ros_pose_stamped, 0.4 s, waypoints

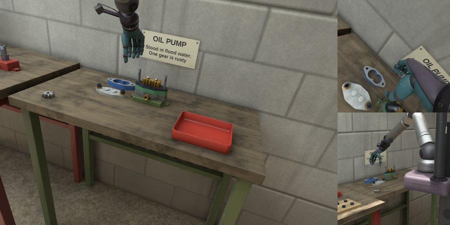R 639 -244 147, 0 -1 -100, 100 4 0, 65, tips 15 7 124, 21 87 125, 4 87 126, -13 87 122, -28 88 109. Base. Camera -213 -498 389, 88 6 -47, 14 -98 14
pose: {position: {x: 0.6387, y: -0.2442, z: 0.1466}, orientation: {x: 0.693, y: 0.721, z: -0.004, w: 0.001}}
gripper: {position: 0.0646}
thumb: {thumb_x: 0.0152, thumb_y: 0.0072, thumb_z: 0.1241}
index: {index_x: 0.0213, index_y: 0.0866, index_z: 0.1253}
middle: {middle_x: 0.0042, middle_y: 0.0870, middle_z: 0.1257}
ring: {ring_x: -0.0125, ring_y: 0.0869, ring_z: 0.1218}
little: {little_x: -0.0275, little_y: 0.0883, little_z: 0.1093}
base: {forward: 0.0000, left: 0.0000, turn_left: 0.000}

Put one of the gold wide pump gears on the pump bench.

pose: {position: {x: 0.5864, y: -0.3315, z: 0.1435}, orientation: {x: 0.566, y: 0.824, z: -0.002, w: -0.001}}
gripper: {position: 0.0641}
thumb: {thumb_x: 0.0153, thumb_y: 0.0075, thumb_z: 0.1241}
index: {index_x: 0.0213, index_y: 0.0871, index_z: 0.1254}
middle: {middle_x: 0.0041, middle_y: 0.0868, middle_z: 0.1256}
ring: {ring_x: -0.0126, ring_y: 0.0867, ring_z: 0.1218}
little: {little_x: -0.0274, little_y: 0.0883, little_z: 0.1094}
base: {forward: 0.0003, left: -0.0001, turn_left: 0.001}
